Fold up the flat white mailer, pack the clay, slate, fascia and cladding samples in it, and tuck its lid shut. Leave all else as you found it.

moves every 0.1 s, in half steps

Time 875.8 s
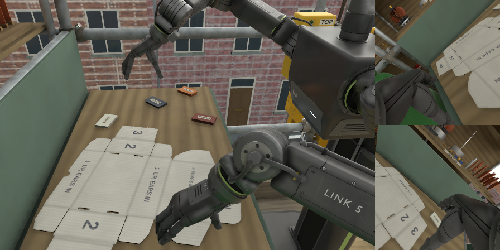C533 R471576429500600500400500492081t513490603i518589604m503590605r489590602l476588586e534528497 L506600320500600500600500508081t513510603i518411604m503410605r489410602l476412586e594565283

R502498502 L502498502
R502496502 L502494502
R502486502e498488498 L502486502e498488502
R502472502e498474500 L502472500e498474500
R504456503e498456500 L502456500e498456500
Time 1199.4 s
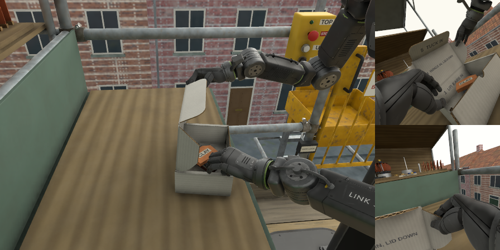C533 R507588428443559443422483560000t513535604i518545606m503546602r490544602l476543592e619585463 L525610368459581543571557460015t514472603i517444606m503445605r489444602l477443592e607568287

R502500488499520494500 Lt498512502
R502500486499528492500e499518429 Lt498513502
R501500482497536490500e493514428 Lt497514502
R503500477497544490500e486510435 Lt497514502
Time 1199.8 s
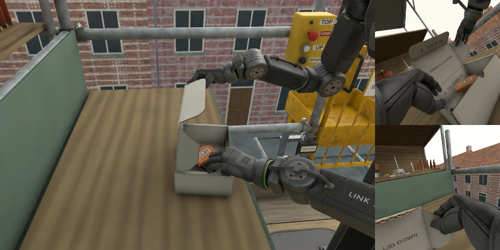C533 R507588427438560449429485569000t513535604i518545606m503546602r490544602l476544592e620588453 L525610368459581543571557460016t513473603i517444606m503445605r489444602l477443592e607568287

R504500475497548492500e481508440 Lt497515502
R506500475499548494500e476506449 Lt497516502
R506500475500546498500e473504456
R505500477500542498500e476502451 Lt497517503
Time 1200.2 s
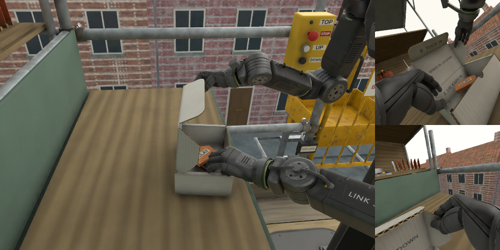C533 R507588425429562466449489585000t513535604i518545606m503546602r490544602l476544592e617589445 L525610368459581543571557460017t513473603i517444606m503445605r489444602l477443592e607568287

R503500481500532500500t503520491m501499500r500499500l502498499e483500456 Lt497518502
R502500486 Lt497518502
R500500490500508500500 Lt497519502
R501502494
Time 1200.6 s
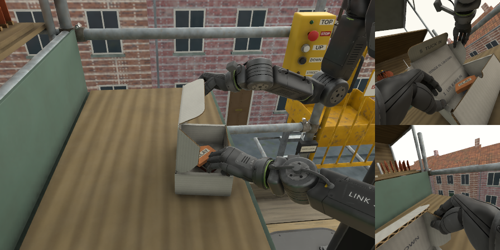C533 R508588423424562479465489593000t513535604i518545606m504546603r489545602l477544592e615589439 L525609368459581543571558460017t513474604i517444606m503445605r489444602l477443592e607568287

Rr500497499 Lt497520502
Lt497520501
Lt498521501
hold
Lt498522501
hold
Lt497523501
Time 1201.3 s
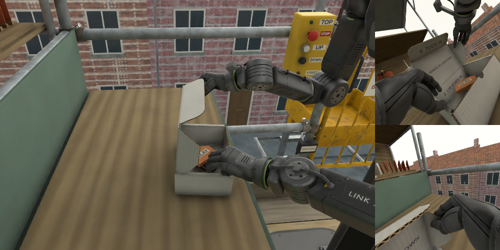C533 R508588423424562479465489593000t513535604i518545606m504546603r489544602l477543592e615589439 L525609368459581543571558460018t513475604i517444606m503445605r489444602l477443592e607568287

R501502492500502498500
R502502488500506498500
R502502484500510498500
R501502480500512498500t503519491i497477488l500499500 Lt498523500
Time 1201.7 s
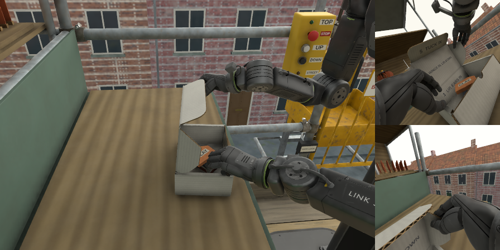C533 R508588422423562482469489595000t513535604i518545606m504546603r489544602l477543592e614589437 L525609368459581543571558460018t512475604i517444606m503445605r489444602l477443592e607567287

R501500478498512498500e486498478 Lt498524500
R501500480498510500500e484498488
hold
hold
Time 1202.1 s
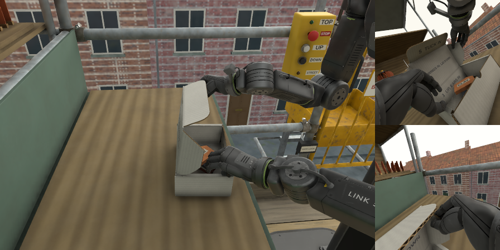C533 R508588420422561486475490596000t513535604i518545606m504546603r489544602l477543592e612589434 L524609368459581543571558460020t512477603i517444606m503445605r489444602l477443592e607568287

R501502494500500498500
Lt500522502
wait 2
R502500500500500500500 L500500500500500500500t500521502
Lt501521502
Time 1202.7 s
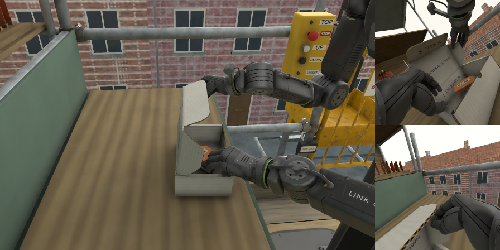C533 R507588420422561487476490596000t513535604i518545606m504546603r489544602l477543592e612589434 L524609368459581543571558460021t512478604i517444606m503445605r489444602l477443592e607567287

hold
R502500498 L504504499
Lt501517501
Rt502517493i498480490 Lt500519500i500498500m500497500r500497500l500497500
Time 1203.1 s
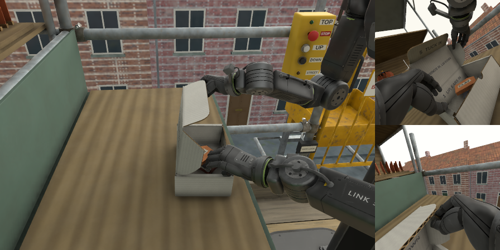C533 R507588420422561487476490597000t513534604i518544606m504546603r489544602l477543592e612589434 L524608368459581543571558460023t513480605i517444606m503445605r489444602l477443592e607567286

Rt501507498i499491497r500499500 Lt500524499i500493500m500492500r500492500l500492500
Rt500499500i500501500m500501500r500501500l500501500 Lt500526498i500492500m500491500r500492500l500491500
Ri500501500 Lt500526498
Rt500499500i500504501m500502500r500502500l500502500 Lt499526498
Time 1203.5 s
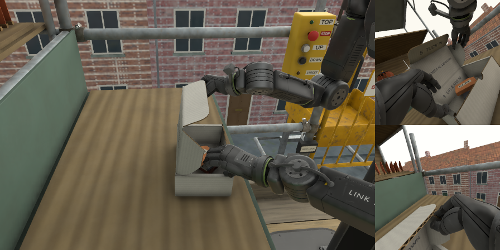C533 R508588420422561487476490597002t513532604i518546607m504547603r489545603l477544592e612589434 L524608368459581543571558460037t514485604i517436606m503436605r489436602l477433592e607567286

Rt500498499i500504500m500503500r500503500l500503500 Lt499524498
Rt500495500i500505500m500505501r500505500l500505500
Rt500489500i500513498m500512501r501509499l500516500 Lt498521498
Rt500485501i500518496m500517502r501513499l500515500 Lt498519498
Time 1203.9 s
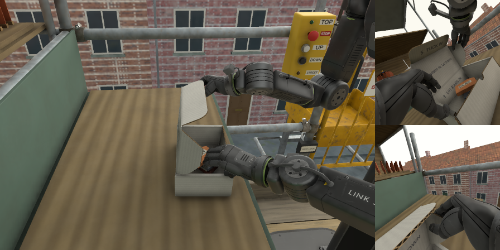C533 R507588420422561487476490596018t513525604i518555607m504556604r489554602l476555592e612589434 L524608368459581543571557460038t515486604i517436606m503435605r489435602l477433592e606567286

Rt500487500i499520494m499514501r500511500l501515500 Lt498516499
Ri500509498m499507501r501508499l501509499 Lt498515499
R502498500t500496500i500500501m500501500r500508499 Lt497513499
Ri500496502m500498500r500506499 Lt497511499
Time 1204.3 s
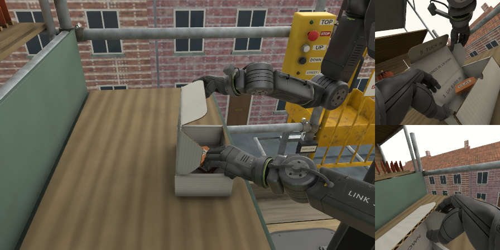C533 R507588420422561486475490596039t512515604i518567604m503566605r490567602l477567591e612589434 L524608368459581543571557460037t515485602i517436606m503435605r489435602l477433592e607567286

hold
hold
Rr500497501 Lt497511500
Rr500496501
Rm500499501 Lt496510501
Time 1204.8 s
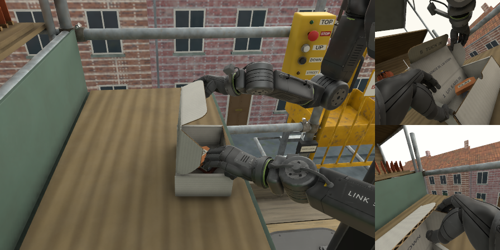C533 R507588420422561486475490596038t512514605i517565605m503565605r489567602l477567591e612589434 L524609368459581543571558460038t514486601i517436606m503435605r489435602l477433592e607567287

Rr500497500 Lt496510501
Rr500497500
Lt496509500
Rm500500499
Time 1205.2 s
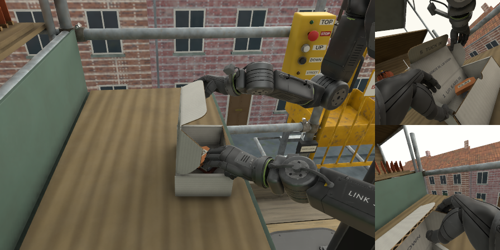C533 R508588420422561486475490596038t512514605i517565605m503564606r489566602l477567591e612589434 L524609368459581543571558460037t514485601i517436606m503435605r489435602l477433592e607567287

Rr500497499 Lt495509500
Lt495508501
hold
hold
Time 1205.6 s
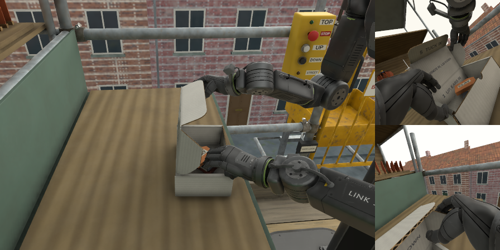C533 R508588420422561486475490596038t512514605i517565605m503564605r489565602l477567591e612589434 L524608368459581543571557460037t514485602i517436606m503435605r489435602l477433592e607567287

Lt495507501
hold
Rr500499500
Lt495506500
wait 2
Lt495505501
R504494514 L505500495t495504501
R507486531500498498500 L511496490
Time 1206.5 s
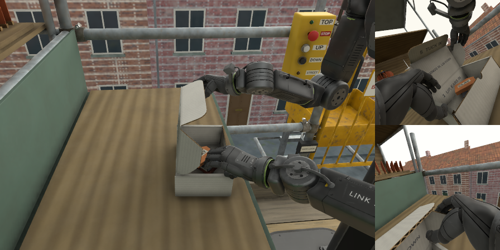C533 R508588420422561486475490596038t512514605i517565605m503564605r489565602l477567591e612589434 L525609368459581543571557460036t513484602i517436606m503435605r489435602l477433592e607567286

R513468547 L514488486500500500500t495505501
R522450549 L516480483
R521442547504490501500r500501500 L511474480502500498500t502500502
R516444540509478503500e503498560 L506472473503502493500t504498502
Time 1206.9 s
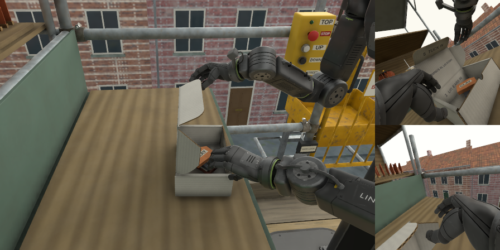C533 R510581428423562485473490596038t512514605i517565605m503564605r489564602l477567591e614589438 L526606365459581543572557460040t509488603i517436606m503435605r489435602l477433592e609565283

R503458532515460504500e504494590 L499474464504504489500
R493474523519446503500e503486613 L491472455506504485500
R486486516521436503500e502474629 L486472450507504481500
R484490513523432505500e497462638 L484472448507506479500
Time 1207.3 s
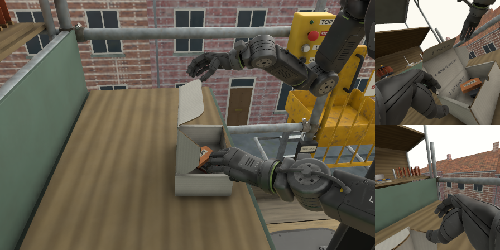C533 R509576431429563468445479581038t513514605i517565605m503564605r489565602l477567591e614587455 L525601358468582547576552460038t512486605i517436606m503435605r489435602l477433592e606556277

R481492511523430505500e490446643 L478470451507506479500
R481492511523430505500e482430646 L473470454507506477500
R482492513521430503500 L463468467507506479500
R482492513521430503500 L455472481507504481500
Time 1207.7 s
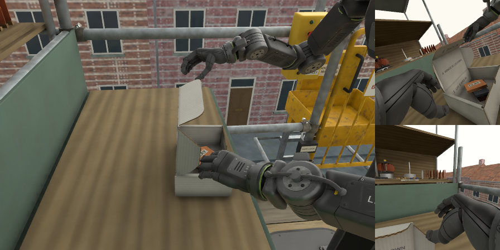C533 R506575432444567451419469550038t513514605i517565605m503564605r489565602l477567591e611577478 L521597351480583551580544459038t512486605i517436606m503435605r489435602l477433592e598542272

R479492511521430503500 L451474495505504483500
R479492511523430505500 L448476504506504485500
R479492509523430505500 L449476508504504485500
R481492511521430505500 L449476510504502487500
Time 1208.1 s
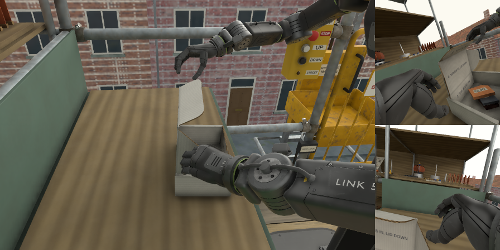C533 R504575432462572443408463515038t513514605i517565605m503564605r489565602l477567591e603557498 L513594351488583554583539459038t512486605i517436606m503435605r489435602l477433592e588532275

R484492515519440503500 L455478507502502490500
R485492521514454502500 L462482506503502491500
R485492522512466502500 L470486505503502491500
R485494519512468502500 L475486506503502491500
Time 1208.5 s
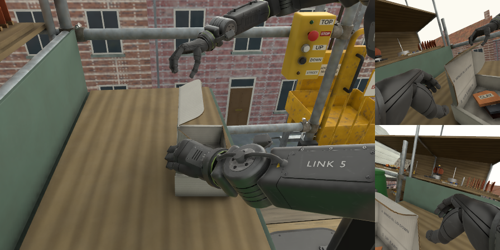C533 R501574434480578441410462480038t513514605i517565605m503564605r489565602l477567591e592535506 L506590352494582556585534459038t512486605i517436606m503435605r489435602l477433592e580526280

R483500507515460504500 L473486510503502491500
R481512495515450504500 L470486515503502491500
R479534479511458504500 L477492524
R479558469 L488496528
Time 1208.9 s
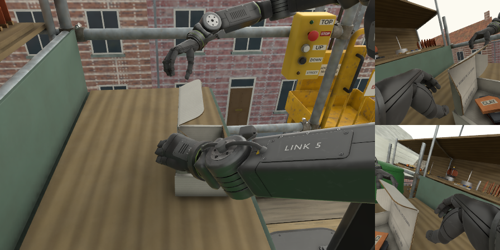C533 R498578434493582444418463457038t513514605i517565605m503564605r489565602l477567591e586538502 L501589355499582558585531458038t512486605i517436606m503435605r489435602l477433592e575523285

R489572467502490502500 L499500531
R500572474 L505500530
R505552483e491526481 L507500521
hold
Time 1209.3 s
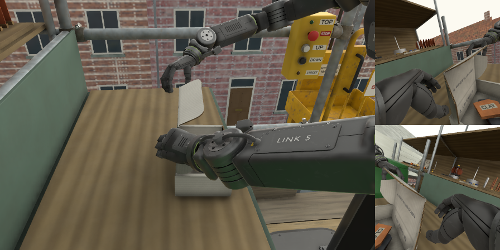C533 R497588430494583444419463455038t513514605i517565605m503564605r489565602l477567591e584546496 L501589360499582558586531458038t512486605i517436606m503435605r489435602l477433592e573523287

hold
L502500500
hold
R504498499
R509498495500500498500 L505498503502500498500
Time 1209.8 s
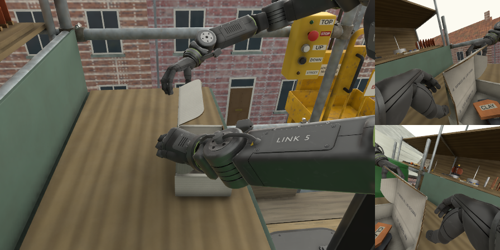C533 R497589429494583444419463455038t513514605i517565605m503564605r489565602l477567591e583546496 L501589360499582558586531458038t512486605i517436606m503435605r489435602l477433592e573523287

R522500486501500494500 L510498513501502494500
R529500479500500488500 L513498520501502492500
R527500478498500486500 L511498521500502490500
R521498479495498483500 L509498519502502486500
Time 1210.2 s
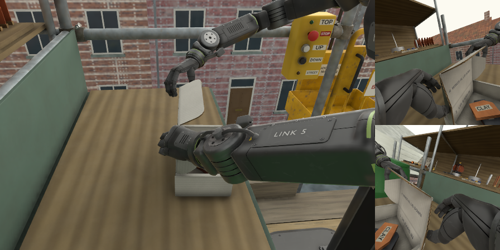C533 R500589427498583444417467455038t512514605i517565605m503564605r489565602l477567591e583544497 L503589363503581558586527458038t512486605i517436606m503435605r489435602l477433592e572522289

R515496478495498479500 L507498519501500482500
R511496476494498475500 L503498520501500478500t501500500
R507496477497500470500 L501498520500500474500
R502496475499500468500t502500500 L499496518500500474500
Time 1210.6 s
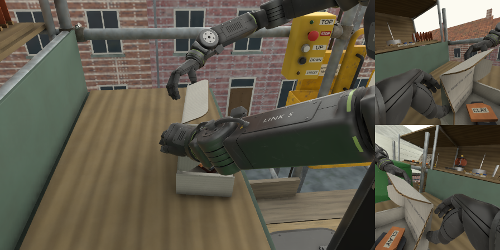C533 R502589423510581442414478455039t511513605i517565605m503564605r489565602l477567591e581543496 L503589366512580559589517458038t512486605i517436606m503435605r489435602l477433592e568517294

R500496474499500470500 L500496516501500478500
R500496474500500474500t504501500 L500496514499500482500t502499500
R501498478501500480500 L500498512500500486500
R503498481500500488500t505502500 L503498510501500494500
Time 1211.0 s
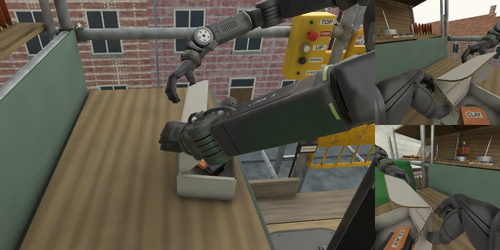C533 R502589420523578442411492455040t510512604i517565605m503564605r489565602l477567591e576542493 L503589369522578559590507458039t512487605i517436606m503435605r489435602l477433592e564513300

R510500488498500500500t505503500 L511502506503500504500
R519504493496502513500 L521506503504500516500
R532510497494502525500t505504499 L533512501506498525500t503498500
R540516498491502536500 L540516500509498535500
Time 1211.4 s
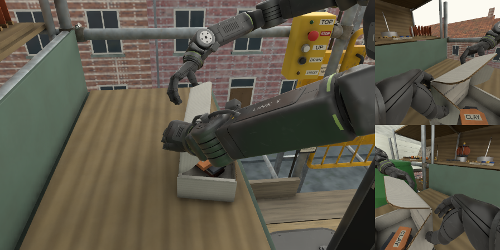C533 R504590419519578440411488455040t513512604i517565605m503564605r489565602l477567591e578543494 L505590370518578560590512458039t512487605i517436606m503435605r489435602l477433592e566516296

R544522497490502542500t504504499 L544522497510498541500
R542526500489502546500t503504500 L542524496511498545500
R540528498491502546500 L538526494509498545500t502498500
R536530500493502544500t502502501 L533528493507498543500
